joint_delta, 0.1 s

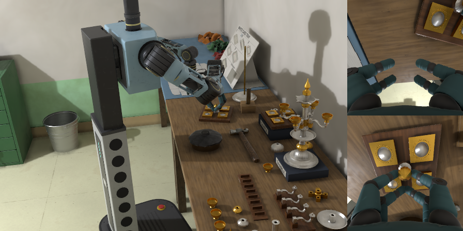R joints 47 -2 -66 69 41 -93 102, 448 54 50, 0 0 -100, 74 -67 0, 20, tips 18 -18 130, 19 18 130, -19 5 125, -19 -5 125. L joints 53 59 -78 115 65 -80 123, 396 223 76, 0 0 -100, -39 -92 0, 34, tips 19 25 110, 19 -25 109, -19 -25 110, -19 25 110. Torso joints 726. Base. Camera -417 -1636 967, 32 84 -45, 92 -38 -6

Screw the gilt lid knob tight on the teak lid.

R460468553495432475792485t500531482i500455463m500470475r500529476 L500500500500500500500499t500501501i500500500m500500500r500500500 B500500500
